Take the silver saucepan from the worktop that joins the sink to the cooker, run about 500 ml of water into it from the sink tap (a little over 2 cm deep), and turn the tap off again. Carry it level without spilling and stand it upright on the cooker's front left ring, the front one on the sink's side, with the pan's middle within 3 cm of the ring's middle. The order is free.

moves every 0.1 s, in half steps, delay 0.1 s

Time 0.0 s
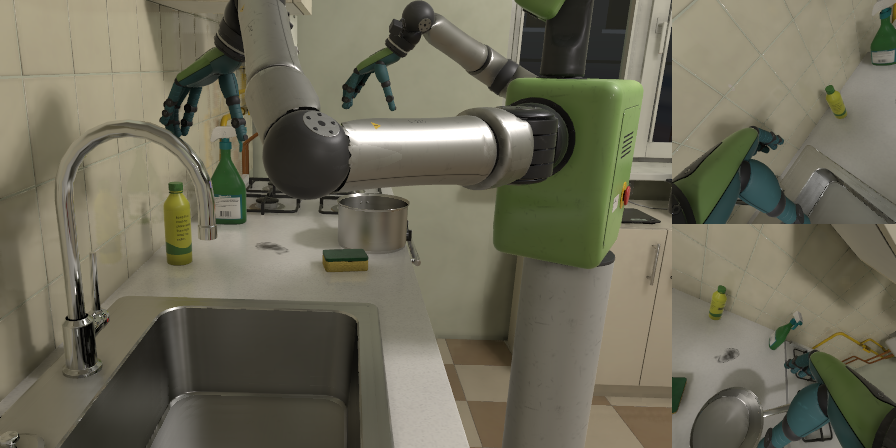C516 R520523599499600499409500541096t515488623i521606624m504606625r487607622l472604602e609507633 L450529486501600500592499460096t515512623i521394624m504394625r487393622l472396602e493525405

hold
R500506506500498500500t500506501i500494501m500494500r500494500l500496502
R499516513498496501500t500511501i500489501m500488500r500488500l500491504
R496530529496490501500t500511501i500488501m500488500r500488500
R494546545494484500500t500512500i500488500m500488500r500488500
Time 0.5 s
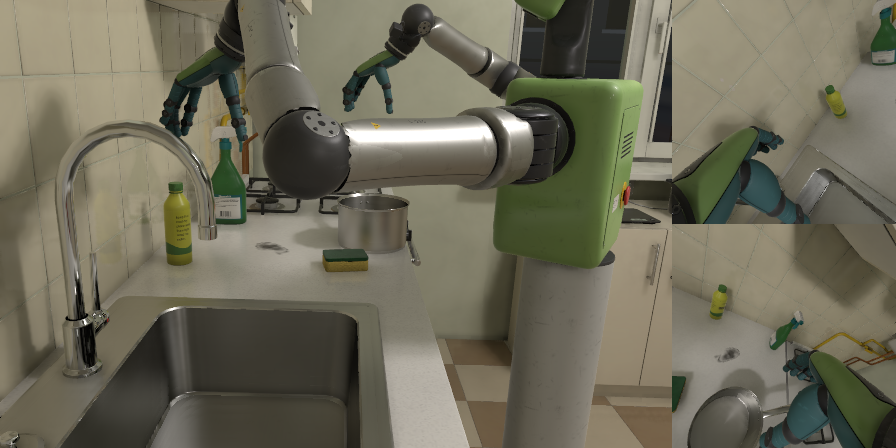C516 R520525600499600499408500538085t515496624i521596626m504597625r488597622l472598605e610509633 L450529486501600500592499460096t515512623i521394624m504394625r487393622l472396602e493525405

R493562560494480500500t500502500i500499500m500499500r500494500l501495503
R493574571492478501500t500512500i500495500m500497500r500495500l501493503
R492578574490476502500t500503500i500498500m500497500r500498500
R489582579490474502500t500504500i500496500m500495500r500497500l500496501
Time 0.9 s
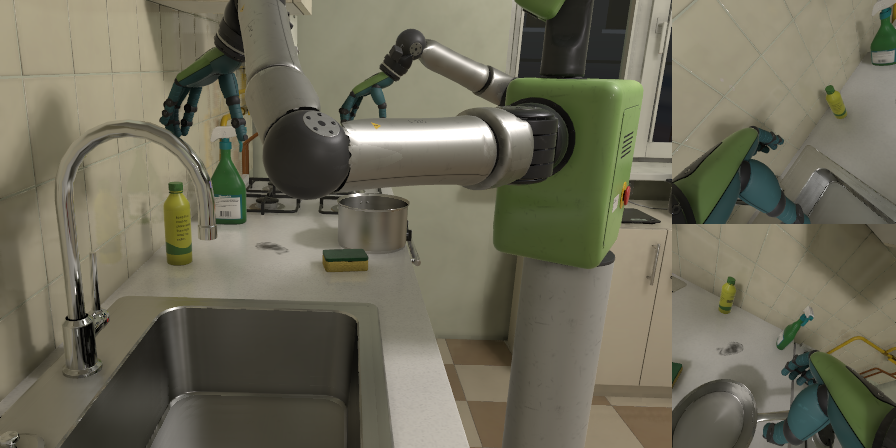C516 R518539614500600493403501524068t515507625i521589626m504591625r488589622l473591609e618519636 L450529486501600500592500460096t515512623i521394624m504394625r487393622l472396602e493525405

R491580576493474503500t500501500i500500499m500499500
R491580576493474503500t501516499i500493500m500497500e511534502
R491576572492476501500t500500499i500499500
R492564563494480500500t500496500
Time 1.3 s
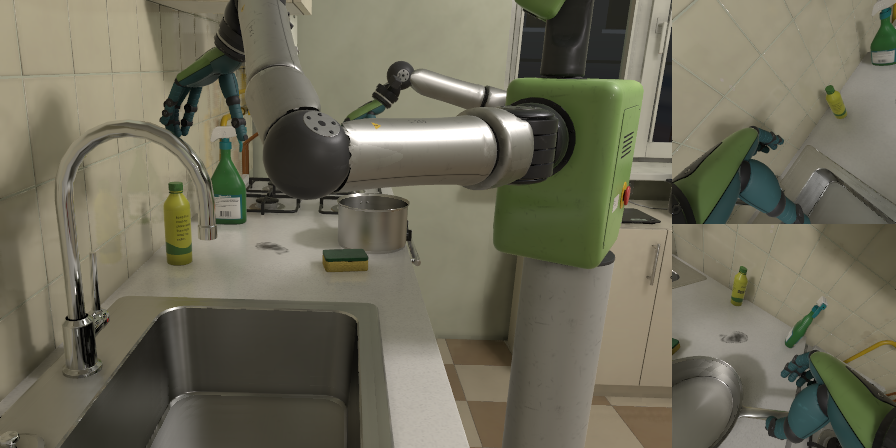C516 R516556630500599486400501504055t516516624i521584625m504587625r488586622l473588609e622528637 L450529486501600500592500460096t515512623i521394624m504394625r487393622l472396602e493525405

R494550547496484501500i500502500
R497532531496488501500
R498518518498494501500t500499500
hold
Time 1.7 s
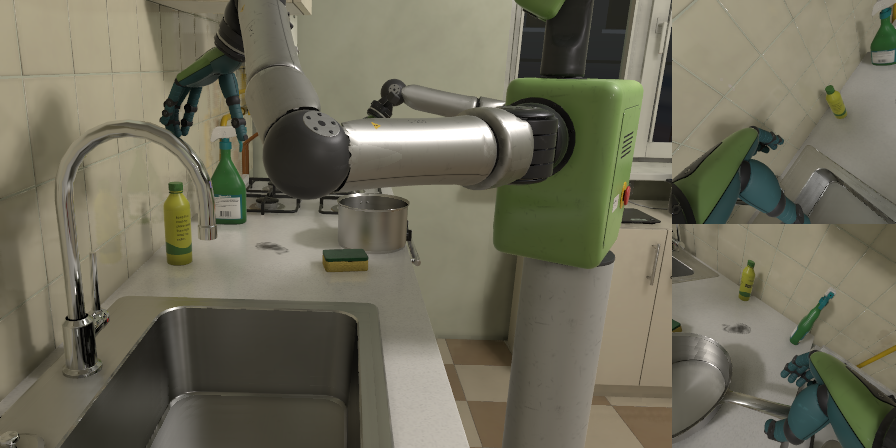C516 R515566639501598482400500493062t515508624i521585625m504586625r488586622l473588609e620534637 L450529486501600500592499460096t515512623i521394624m504394625r487393622l472396602e493525405

hold
R499502498
R499516503
R500532504
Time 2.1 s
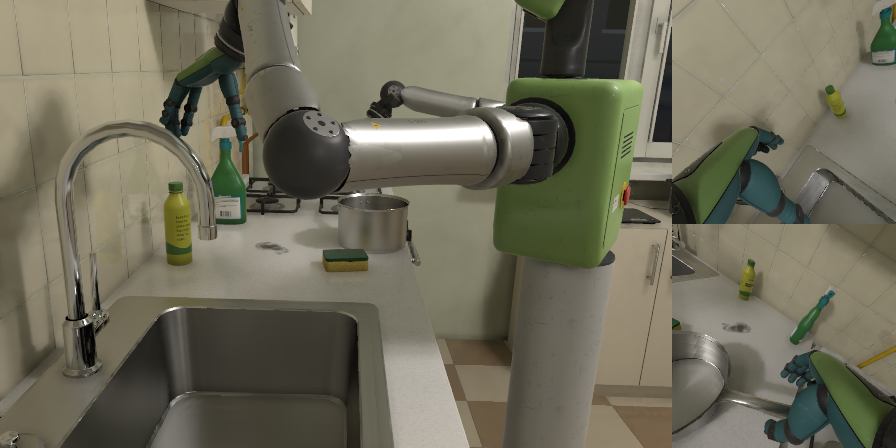C516 R515566640501598483400500493062t515508624i521585625m504586625r488586622l473588609e619534636 L450529486501600500592499460096t515512623i521394624m504394625r487393622l472396602e493525405

R500552506
R503564507
R518562508
R533548509
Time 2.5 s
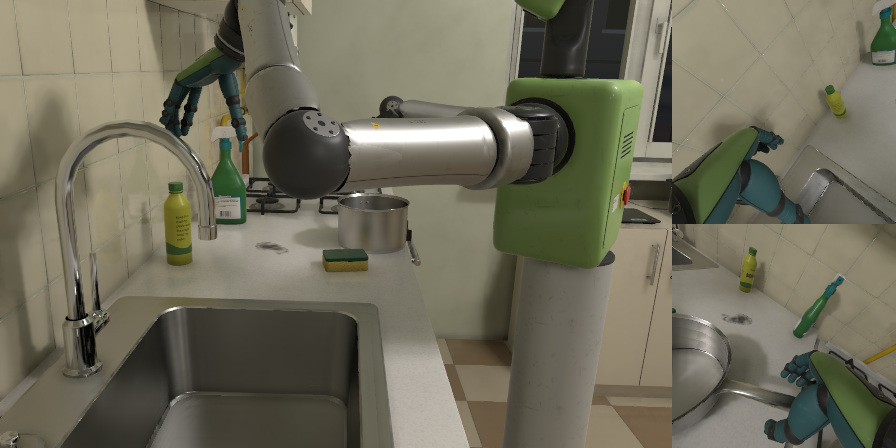C516 R515578641501598483400500493062t515508624i521585625m504586625r488586622l473588609e620538636 L450529486501600500592499460096t515512623i521394624m504394625r487393622l472396602e493525405

R550526507
R556508502e558492501
R562500500e562486500
R556490496498498501500
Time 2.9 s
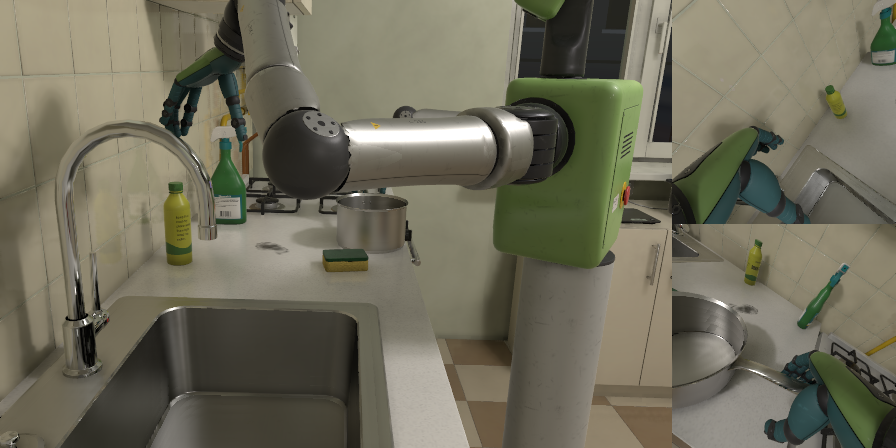C516 R524583642501599483400500493062t515508624i521585625m504586625r488586622l473589609e630540636 L450529486501600500592499460096t515512623i521394624m504394625r487393622l472396602e493525405

R531468497496494500500
R503448503493490498500
R495454508483486500500
R498474511472484500500
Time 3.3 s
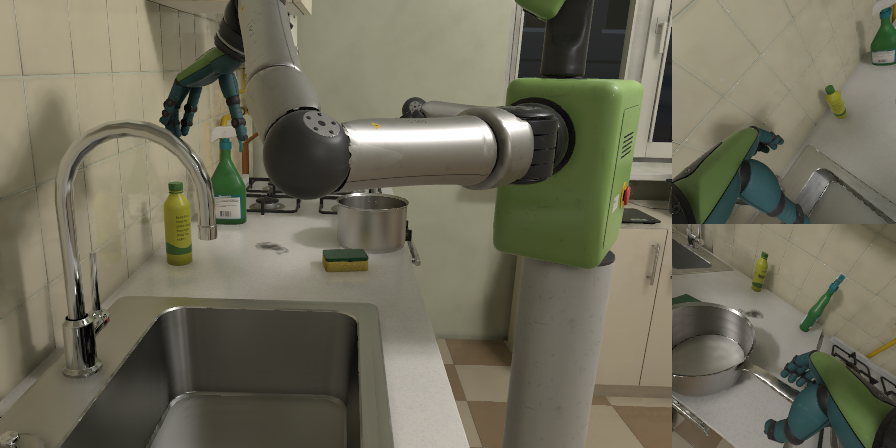C516 R531575642502598479401499488063t515508624i521586625m504586625r488586622l473588609e635537636 L450529486501600500592499460096t515512623i521394624m504394625r487393622l472396602e493525405

R501486513468484499500
R501488513466482500500
R501490513467482502500
R501490513468482499500
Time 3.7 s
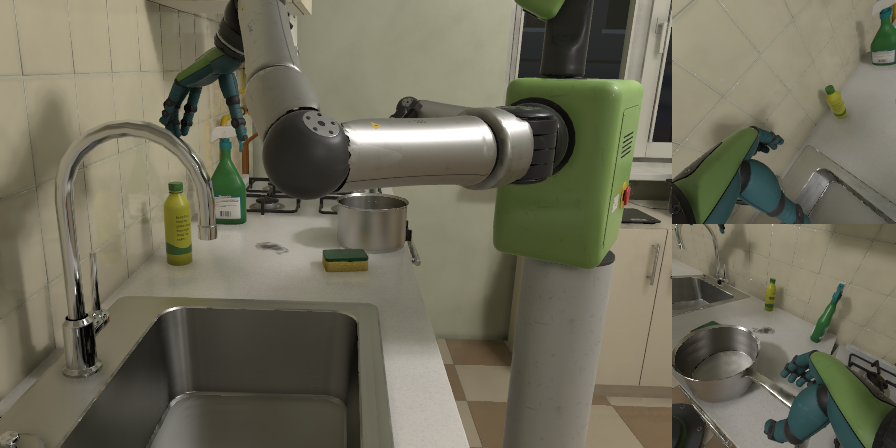C516 R532571644506590456403494475063t515508624i521586625m504586625r488586622l473588609e627539636 L450529486501600500592499460096t515512623i521394624m504394625r487393622l472396602e493525405

R500490511470484499500
R500490511472486500500
R501492508478488500500
R500494504485492499500
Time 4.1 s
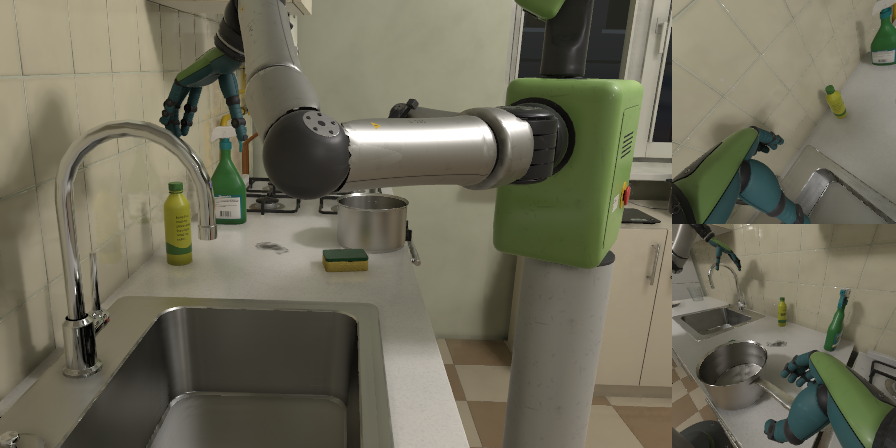C516 R532569646510580440406488467063t515508624i521586625m504586625r488586622l473588609e615542635 L450529486501600500592499460096t515512623i521394624m504394625r487393622l472396602e493525405

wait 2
R500500500500500500500
R500500500
R500502500
R497516497500498500500
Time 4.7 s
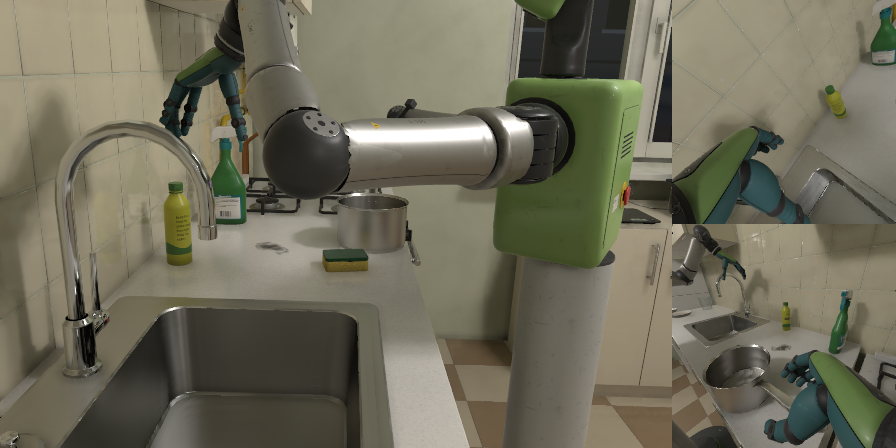C516 R532568646513575435408485465063t515508624i521586625m504586625r488586622l473588609e610542634 L450529486501600500592499460096t515512623i521394624m504394625r487393622l472396602e493525405

R495534493
R493554488500498500500e494516496
R494564485500496500500
R494564485
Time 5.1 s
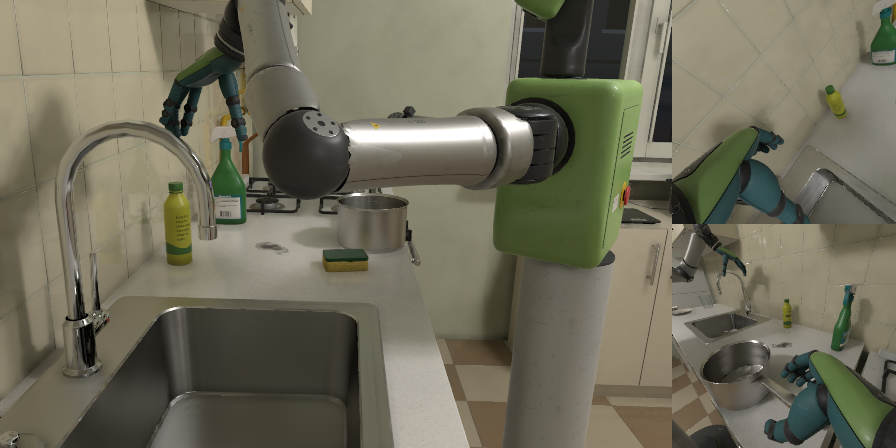C516 R531575645514575435408485463063t515508624i521586625m504586625r488586622l473588609e609544634 L450529486501600500592499460096t515512623i521394624m504394625r487393622l472396602e493525405

R498558484
R501540485
R501526485
R498512490
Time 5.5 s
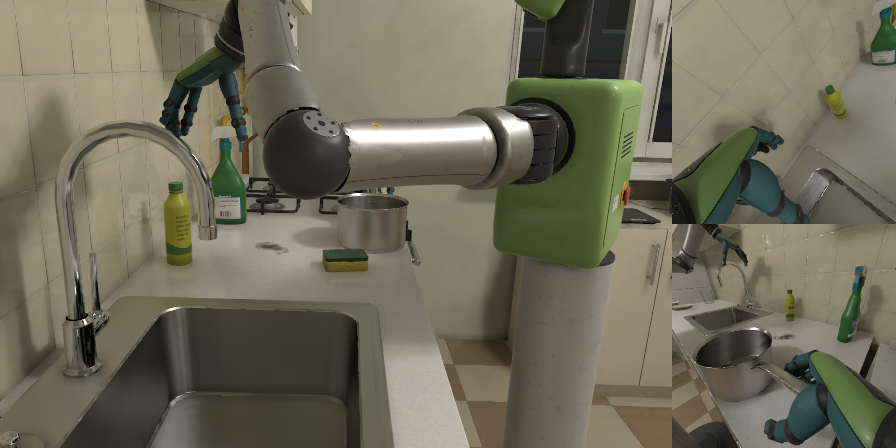C516 R531587641514575436409485462063t515508624i521586625m504586625r488586622l473588609e609549632 L450529486501600500592499460096t515512623i521394624m504394625r487393622l472396602e493525405

R500506496
hold
R500500500
hold
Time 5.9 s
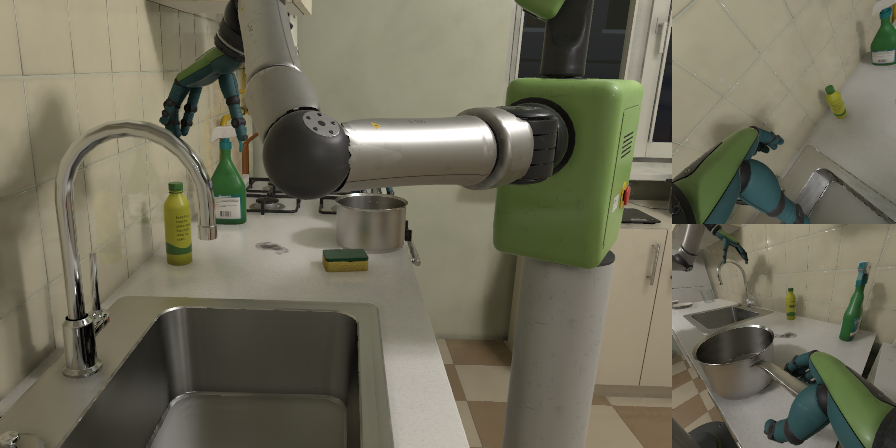C516 R531589640514575436409485462063t515508624i521586625m504586625r488586622l473588609e610550632 L450529486501600500592499460096t515512623i521394624m504394625r487393622l472396602e493525405

Rt501509500i500492500m500491500r500492500l499496500
Rt503524500m499491502r499489501l498485503
Rt503527499m500485497r498485498l498485502
Rt504534491m500485496r499485497l499485501
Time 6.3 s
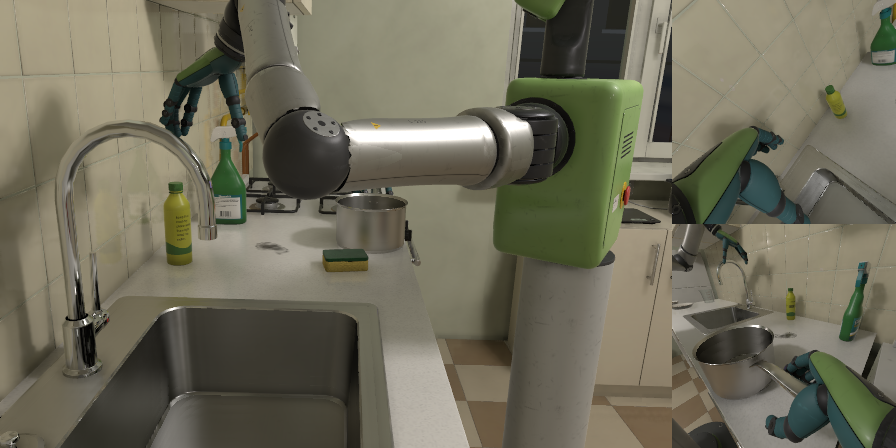C516 R530589640514575436409485462047t516518625i521580626m504579626r487580622l471582610e610550632 L450529486501600500592499460096t515512623i521394624m504394625r487393622l472396602e493525405

Rt505535484m501485495r500485496l501486499
Rt504532480m501486494r501486495l502486498
Rt504528476m501487493r502487494l504487497
Rt504523472m500487492r502487493l505488496
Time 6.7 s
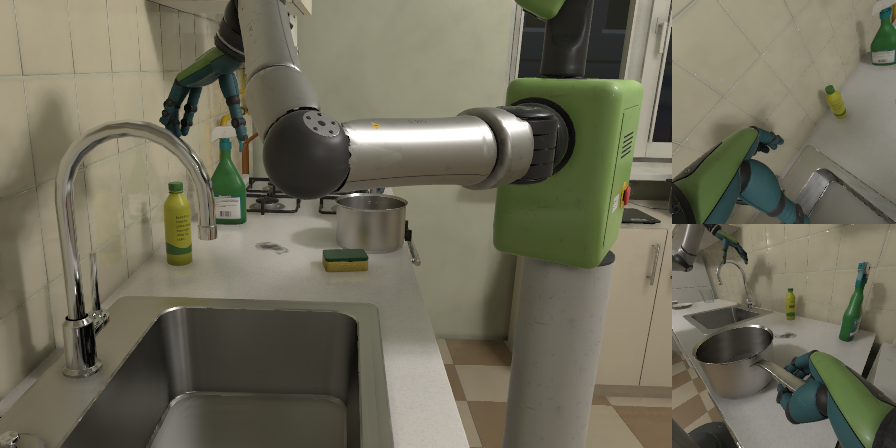C516 R531589640514575436409485462000t522560611i521578625m505560620r486560617l472562610e610550632 L450529486501600500592499460096t515512623i521394624m504394625r487393622l472396602e493525405

Rt504519474m500488492r502488493l505488495
Rt503514480m500489491r502489492l504489495
Rm501490490r501489491l504489494
Rm500491490r502490491l504492494
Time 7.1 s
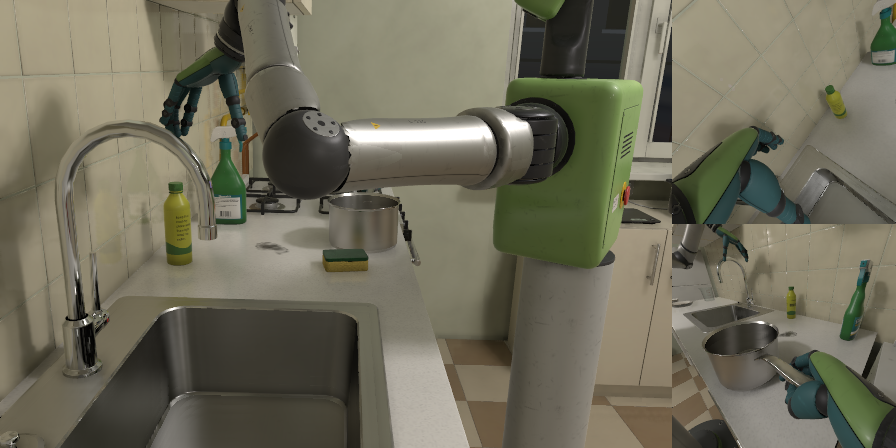C516 R530589640515576437409486462000t521574596i521579625m505544610r489544608l477546605e610550632 L450529486501600500592499460096t515512623i521394624m504394625r487393622l472396602e493525405

Rm501491489r502491490
Rm500495491r501492490l503498496
Rm500497493r501495492l503498496
R500494500m500500495r500497493
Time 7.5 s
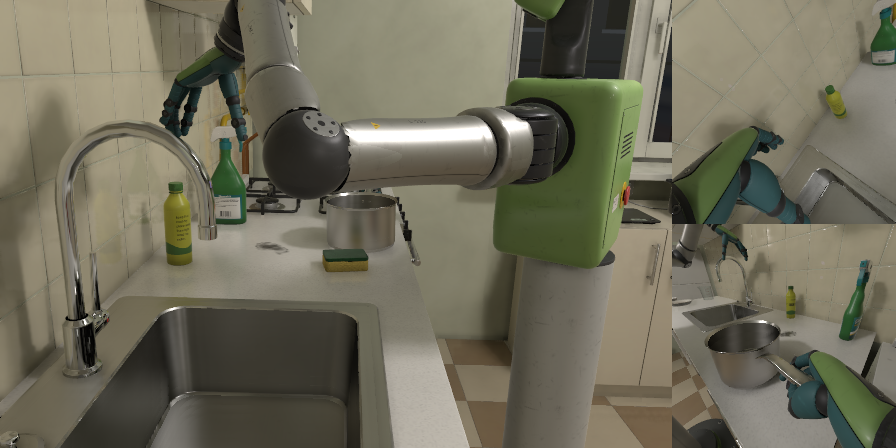C516 R530589640515576437409487462000t521575596i521579625m506533596r491532596l480538598e610550632 L450529486501600500592499460096t515512623i521394624m504394625r487393622l472396602e493525405

Rm500500495r500499495l503498496
R500494500m500500495r500500495l503499496
Rm500499494r500500495
Rm500499494r500501495l503500497
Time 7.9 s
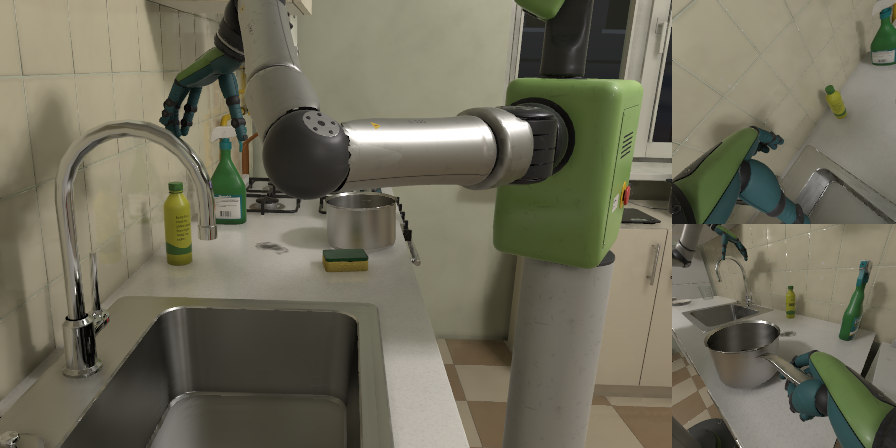C516 R530589640515577437408487462000t521577595i521582625m506534593r491530588l481535593e611550632 L450529486501600500592499460096t515512623i521394624m504394625r487393622l472396602e493525405

Rt505510483i500499500m500499498r500501498l502502498
Rt509516477i500490500m500496489r500496489l505497494
Ri501491501m500496489r500496489l507495491
Rm500497490r500497490l507495490
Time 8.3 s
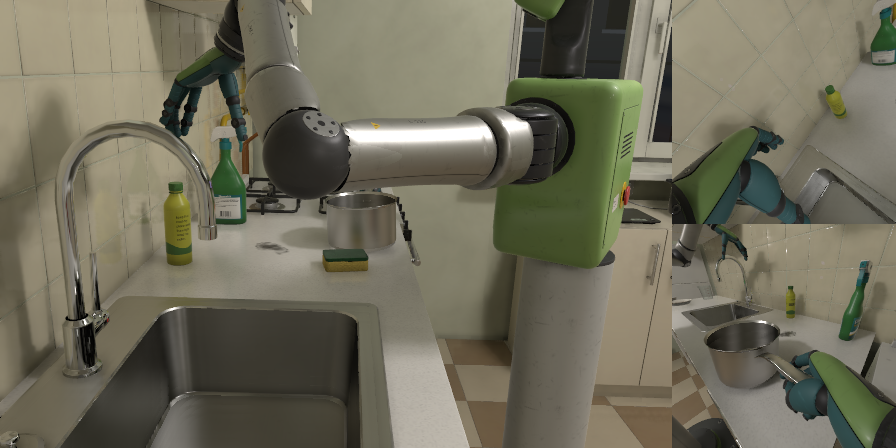C516 R530589640515577438408487462000t523577595i522582625m506533587r491530582l481534590e611550633 L450529486501600500592499460096t515512623i521394624m504394625r487393622l472396602e493525405

Ri499490501m500500494r500500493
Rm500501495r500501495l505499494
Ri498488500m500502496r499502496l504499494
Ri498487500m500502496r499502496
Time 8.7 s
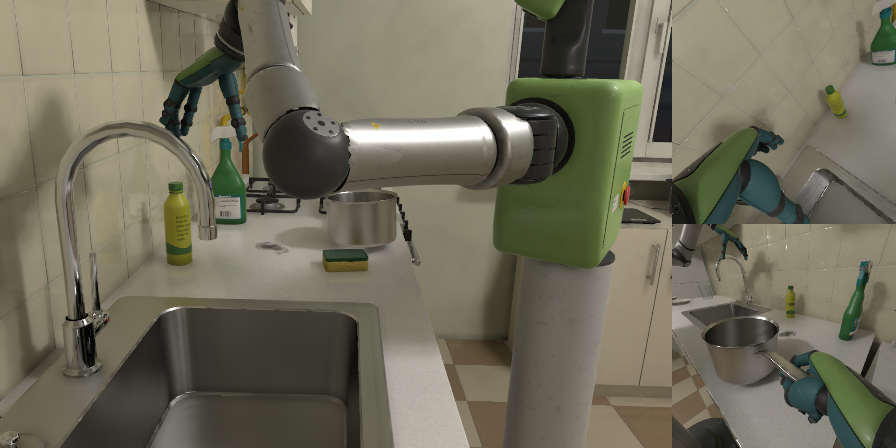C516 R530589640515577438408487462000t526578596i524586627m506531575r492528570l484529581e611550633 L450529486501600500592499460096t515512623i521394624m504394625r487393622l472396602e493525405

Rm500503497r499503497l503500495
Rm500503497r499503497l502500495
Rm500503497r499503497
Rm500503496r499503497l501500496
Rm500503497r499503497l501500496
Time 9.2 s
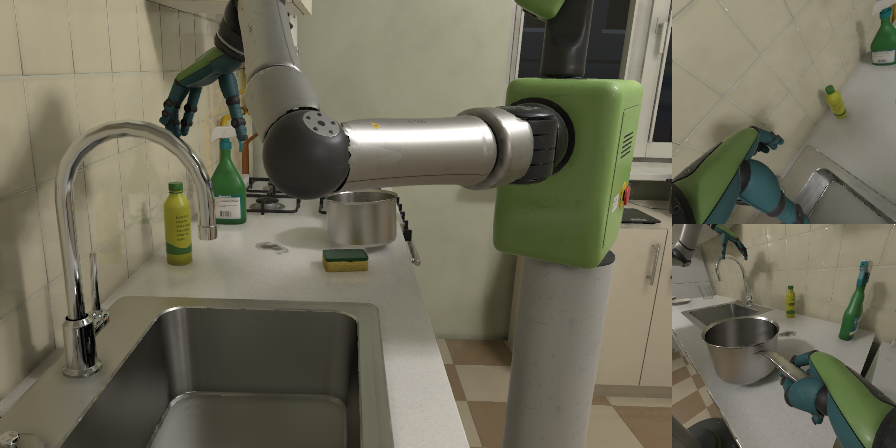C516 R530589640515577438408487462000t526578596i524585626m506536569r491533563l484528574e611550633 L450529486501600500592499460096t515512623i521394624m504394625r487393622l472396602e493525405

Rm500503497r500503497l500501496
Rm500503497r500503497l500501496
Rl500501496 L499502496
Rl500501496 L497506493500498500500
Rl500501496 L496510489501494497500
Rl500502497 L492516486500492496500
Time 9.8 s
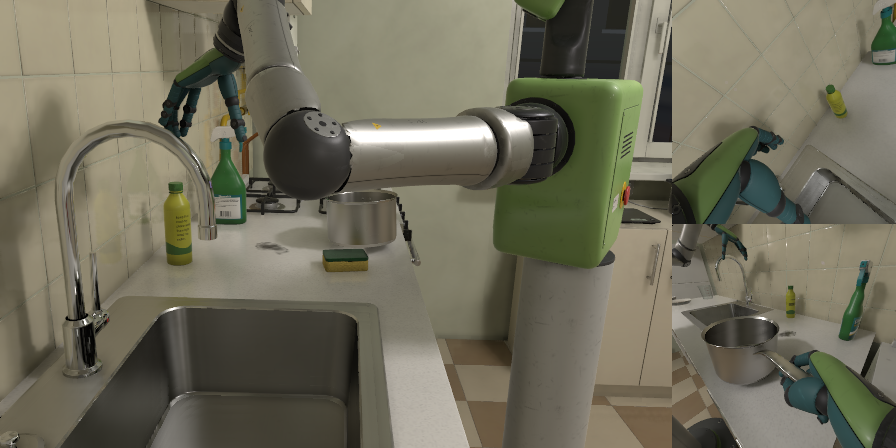C516 R530589640515577438408487462000t526578596i524585626m506540564r491538558l482529567e611550633 L449529485501600500592499460096t515512623i521394624m504394625r487393622l472396602e493525405

Rl500502497 L490520480500492496500e507512491
Rl500502497 L487522473500490496500e510516488
Rl500502496 L488524468500488496500e513514484
L486528464499486496500e516512481
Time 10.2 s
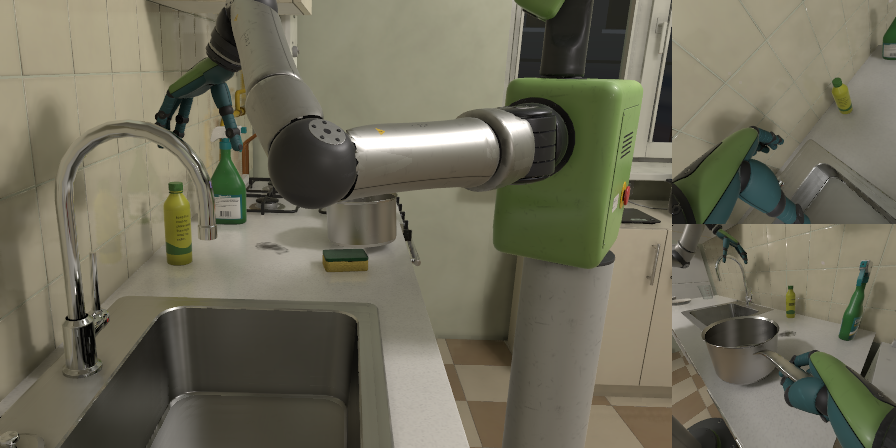C516 R530589640515577438408487462000t526578596i524585626m506540564r490538558l481531563e611550633 L447533481504600501594497466096t515512623i521394624m504394625r487393622l472396602e495527403

Rl500502497 L485532461499486496500e517512478
Rl500502497 L486532456499484496500e521510477
Rl500502497 L485534450497482497500e522508474
Rl500502497 L486534446497480497500e524506474
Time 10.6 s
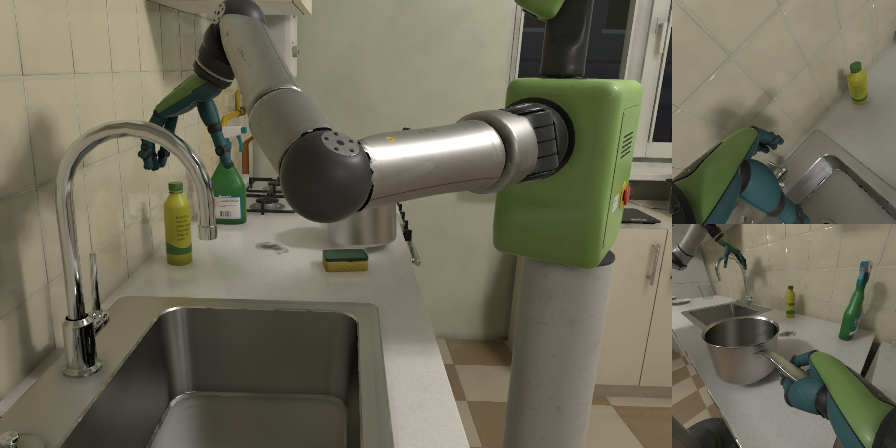C516 R530589640515577438408487462000t526578596i524585626m506540564r490538558l480533559e611550633 L444540472507600501597493477096t515512623i521394624m504394625r487393622l472396602e499530398

Rl500502498 L485534439494478496500e526502473
Rl500503498 L487532437492478497500e528498472
Rl499503498 L488530434493478498500e530494472
L491528431491478499500e531488473
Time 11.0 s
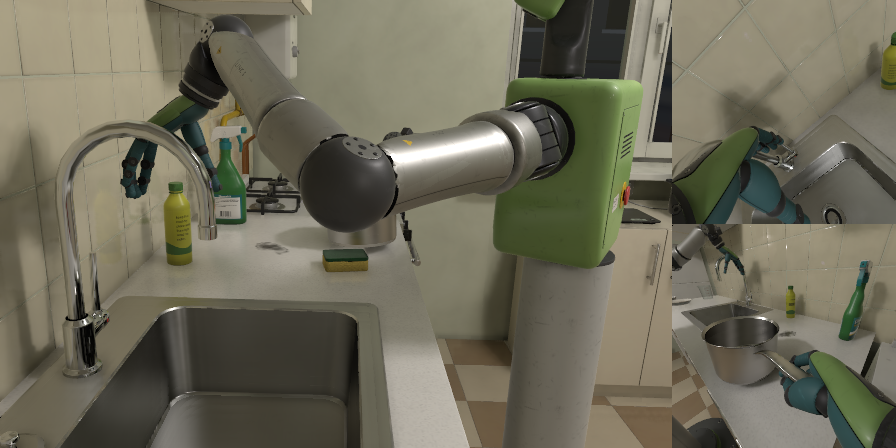C516 R530589640515577438408487462000t526578596i524585626m506540564r491538558l480536556e611550633 L441547459510600498599490493096t515512623i521394624m504394625r487393622l472396602e504530392

L492524428487478501500e529482476
L492518428485478501500
L493512430485478501500
L493506432484480504500e525464482
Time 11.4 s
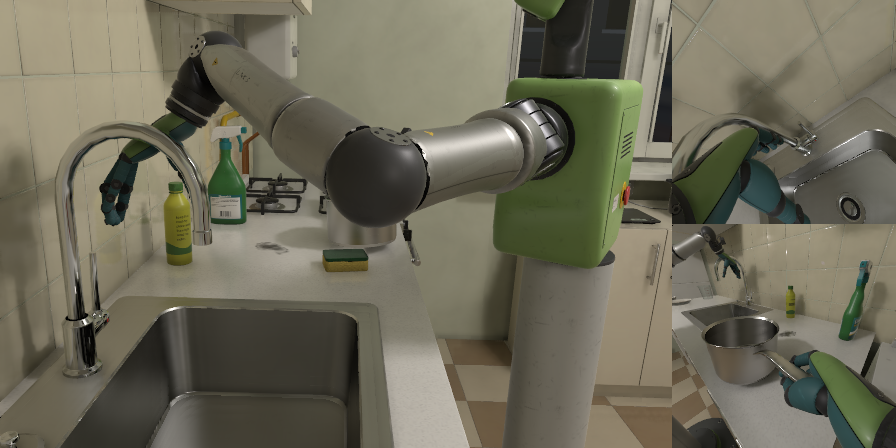C516 R530589640515577438408487462000t526578596i524585626m506540564r490538558l479538555e611550633 L439553444511599491599490510096t515512623i521394624m504394625r487393622l472396602e511526387

L495500436482482505500e525454486
L492494441479484508500e520450490
L491488448479486508500e516450496
L490484457479488508500e510448503
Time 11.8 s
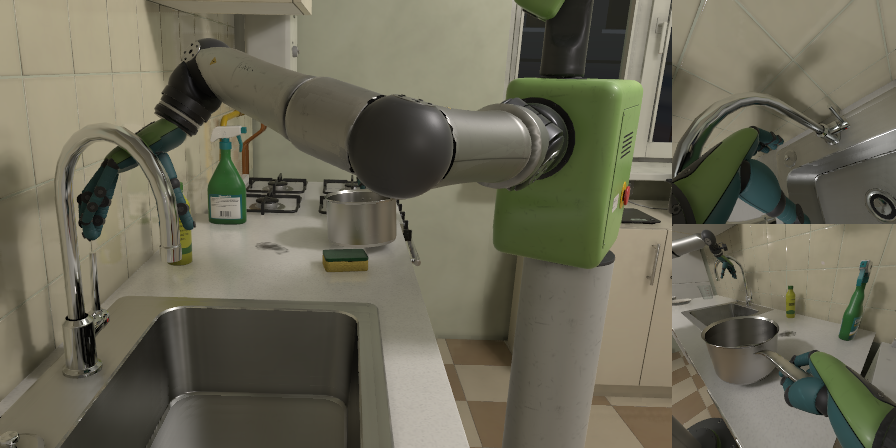C516 R530589640515577438408487462000t526578596i524585626m506540564r490538558l479538555e611550633 L437553429509597479597496525096t515512623i521394624m504394625r487393622l472396602e516518384

L489478466478490509500e504444509
L486474475476492511500e499444515
L483478489478496509500e493446522
L480480499478500509500e487450527
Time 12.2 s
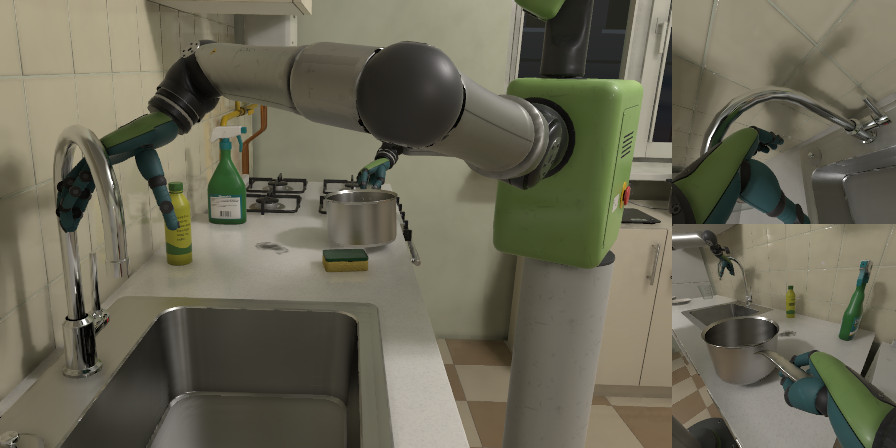C516 R530589640515577438408487462000t526578596i524585626m506540564r490538558l479538555e611550633 L435549421505593464594507532096t515512623i521394624m504394625r487393622l472396602e517506386

L478482510478502509500e482454532
L478484521479504508500
L477488530481506507500
L474492540481508507500
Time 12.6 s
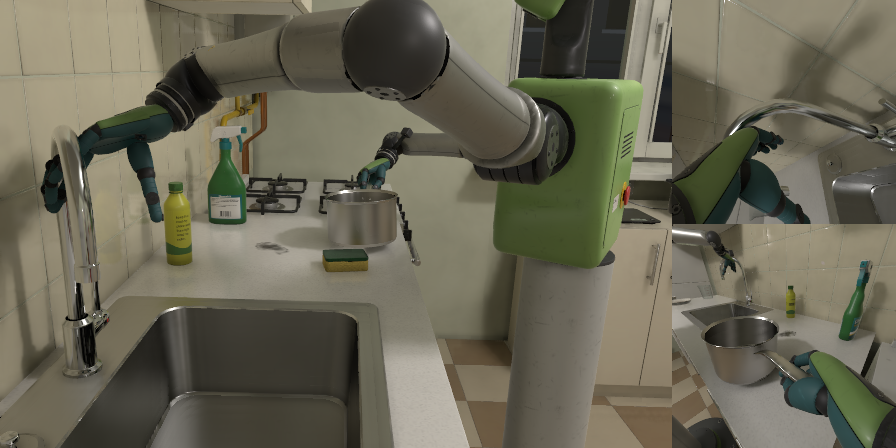C516 R530589640515577438408487462000t526578596i524585626m506540564r490538558l479538555e611550633 L431545422500587450594517530096t515512623i521394624m504394625r487394622l472396602e513496392

L472490549483512506500e467468549
L468490561483514506500m502492498e464474552
R496500501 L465492571482516505500m503487497e461474560
R496500501 L462494581484520502500m502480495e460474564
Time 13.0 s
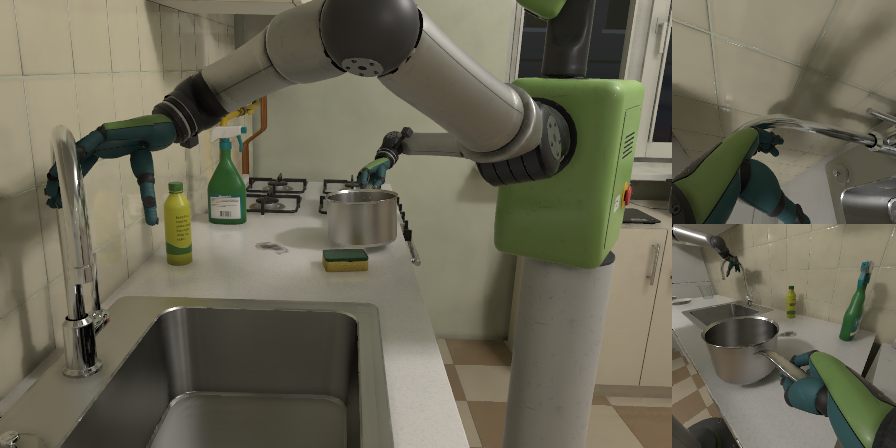C516 R531588640515577438409487462000t526578596i524585626m506540564r490538558l479538555e610550633 L427547428494580440594525523096t515512623i521394624m502407628r487394622l472396602e507492400

R496504506500500500500 L496500501500500500500t500495501i500505501m503482495r501501499l500504502e503500497
L496500500501500497500m506477493e504500494
R498500501t503514477 Lm505478493r501502499
L487496516m509477492r501502500
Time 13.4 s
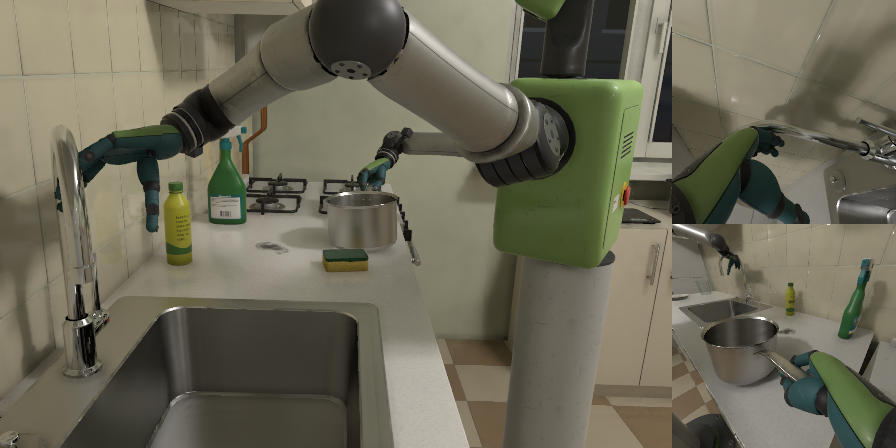C516 R531589641515579440408489462000t526578596i524585626m506540564r490538558l479538555e612549633 L427550432490578438593530523089t515508624i521399625m500408627r487396622l472399604e504493402

R498500501 Lm510476492
R499498503 L488490513t500497500i500502500m508489496r501503500l500497499
L496490517t500494500i500505500m505501499r501508500l500501501
L508490521t500494500i500505500m504503500r501511500l500505503
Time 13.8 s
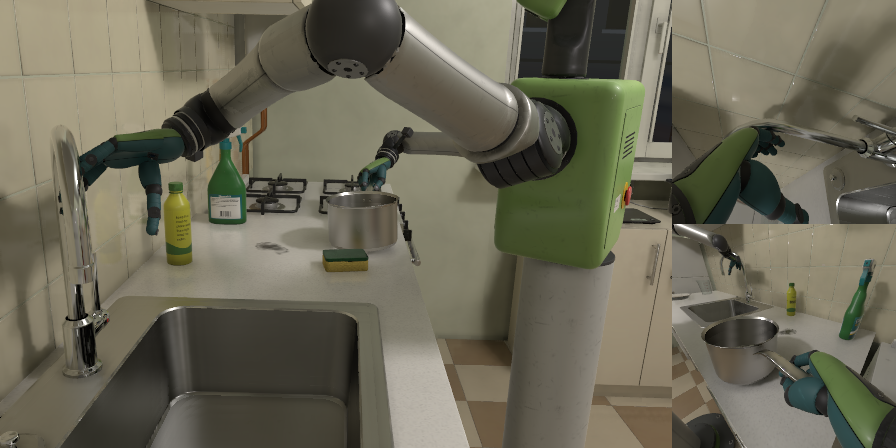C516 R531589640516579440408489461000t526578596i524585626m506540564r490538558l479538555e611550633 L427551432490578438592530523088t515506624i521400625m500405625r487398621l472399604e504493403

L524492523t500494500i500505500r501506500l500507504
L534496517t500496500i500505500m502499500r500504500l500503501
L543502505499502496500t500494500i500502500m500502500l501504502
R499496498 L545500500504500500500t500499500i500502500m499500500l500502501
